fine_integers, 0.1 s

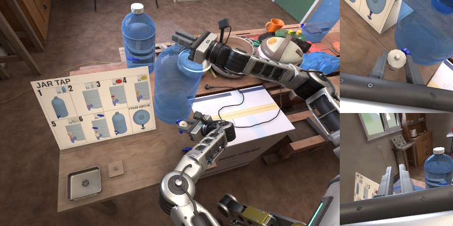R 690 -109 415, 95 32 -1, 32 -95 0, 14. L 536 -59 89, 75 16 -64, 20 -98 0, 34. Base. Camera 306 283 759, 39 -41 -82, -64 -76 8
68996,-10857,41536,-20542,-3338,-20418,1359,53615,-5940,8909,-27543,-2807,-12886,3407,0,0,0

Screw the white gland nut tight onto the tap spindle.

69374,-10878,39550,-20708,-3348,-20311,1408,53772,-5986,8619,-28004,-1758,-12948,0,-12,-2,0
